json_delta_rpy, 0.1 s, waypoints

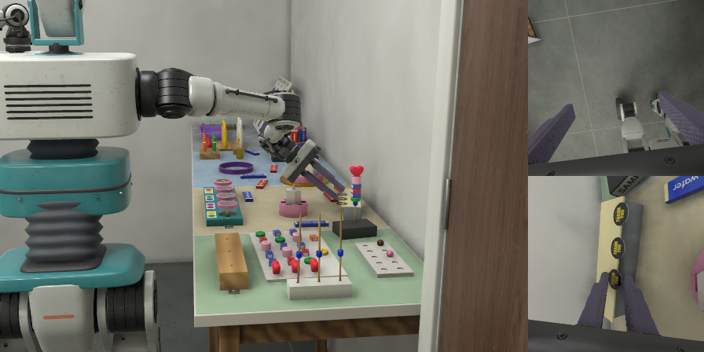R 394 -707 64, -27 -74 -61, 21 58 -79, 22. L 406 172 312, 0 0 -100, 0 -100 0, 128. Base. Camera -1341 -281 556, 96 -11 -24, -12 -99 0

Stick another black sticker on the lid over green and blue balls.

{"right": {"position": {"x": -1.3, "y": -1.0, "z": 5.0}, "rotation": {"roll": 0.2, "pitch": -0.3, "yaw": 0.2}}, "left": {"position": {"x": -0.1, "y": 0.1, "z": 0.0}}, "base": {"forward": 0.1, "left": 0.0, "turn_left": 0.0}}
